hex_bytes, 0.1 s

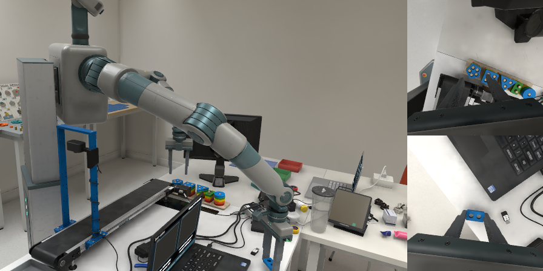R 267 702 982, 0 100 0, -36 0 93, 52. L -91 614 1544, 0 100 0, 100 0 2, 65. Base. Camera 732, 1 26 96, 100 -5 0

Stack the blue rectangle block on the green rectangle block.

80487A70F7FB802862ACF8008008008008008007E3800800800
